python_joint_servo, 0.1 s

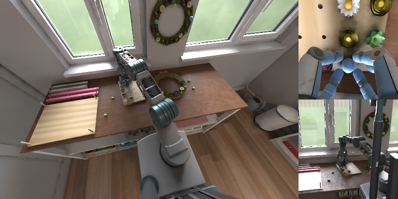R joints -10 -11 61 45 0 74 -31, 721 222 827, 0 0 -100, 61 79 0, 36, tips 0 -27 157, 26 0 158, 0 28 157, -28 0 157. Torso joints 529. Base. Camera 10 148 1489, 56 -12 -82, -21 -98 0
arm.servo_j([-0.179, -0.188, 1.073, 0.781, -0.005, 1.286, -0.543])
arm.gripper.move(0.036)
arm.move_thumb(0.000, -0.027, 0.157)
arm.move_index(0.026, 0.000, 0.158)
arm.move_middle(0.000, 0.028, 0.157)
arm.move_ring(-0.028, 0.000, 0.157)
torso.move(0.529)
base.move(0.000, 0.000, 0.000)

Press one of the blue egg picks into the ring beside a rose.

arm.servo_j([-0.179, -0.189, 1.072, 0.782, -0.005, 1.285, -0.543])
arm.gripper.move(0.029)
arm.move_thumb(0.000, -0.023, 0.157)
arm.move_index(0.021, 0.000, 0.158)
arm.move_middle(0.000, 0.024, 0.157)
arm.move_ring(-0.024, 0.000, 0.157)
